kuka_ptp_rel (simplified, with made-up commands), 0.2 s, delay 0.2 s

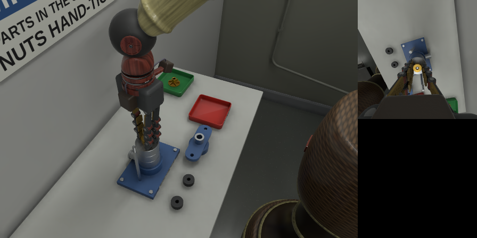R joints -36 23 29 79 0 50 -50, 544 380 141, 0 1 -100, 100 -6 0, 24. Torso joints 261. Camera 229 692 670, 39 -56 -73, -82 -57 0

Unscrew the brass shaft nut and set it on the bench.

PTP_REL {A1 -0.02, A2 -0.09, A3 0.04, A4 0.09, A5 -0.08, A6 -0.13, A7 -25.88}
GRIP(19.4)
